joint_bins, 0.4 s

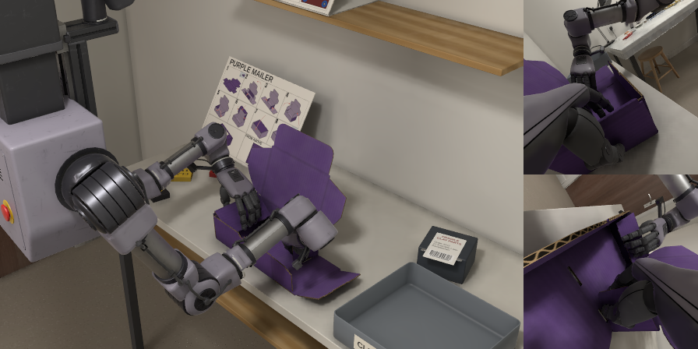R joints 24 -5 84 39 -85 -98, 592 -109 778, 45 12 -88, -9 99 9, 6, tips 16 44 123, 21 58 124, 5 73 122, -13 70 122, -33 72 109. L joints 31 -2 78 48 -105 -70, 538 107 801, -9 -19 -98, -4 98 -19, 57, tips 15 -22 124, 25 -95 126, 5 -93 123, -15 -91 120, -36 -86 110. Torso joints 560. Base. Camera -386 -1232 1872, 52 69 -50, 79 -61 -2

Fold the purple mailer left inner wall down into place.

128 128 128 128 128 128 0 128 128 128 128 128 128 128 128 128 128 128 128 128 128 128 141 132 99 139 124 133 112 128 128 128 128 128 128 128 128 128 127 124 128 128 128 128 128 128 128 128
